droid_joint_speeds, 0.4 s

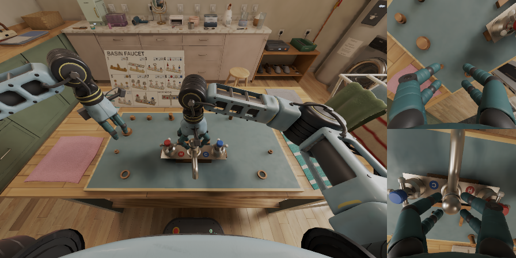R joints 80 18 -78 103 -97 101 166, 399 -1 121, -1 -1 -100, -14 99 0, 33, tips 18 -24 130, 19 25 131, -19 25 131, -19 -24 131. L joints 103 69 -93 116 -81 96 -81, 420 279 172, 0 0 -100, -63 -78 0, 40, tips 18 28 132, 19 -28 131, -19 -28 131, -19 28 131. Torso joints 700. Base. Head 0 51. Camera 130 1 534, 63 0 -78, 0 -100 0

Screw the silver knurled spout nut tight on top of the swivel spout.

[0.07, 0.03, -0.05, 0.02, 0.06, -0.05, -1.99, 0.73, 0.000, 0.000, 0.000, 0.000, 0.000, 0.000, 0.000, -0.003, 0.001, 0.000, 0.003, 0.001, 0.00, 0.00, 0.00, 0.00, 0.00, 0.00, 0.00, 0.65, 0.000, 0.000, 0.000, 0.000, 0.000, 0.000, 0.000, 0.000, 0.000, 0.000, 0.000, 0.000, 0.000, 0.000, 0.000, 0.000, 0.00, 0.00]
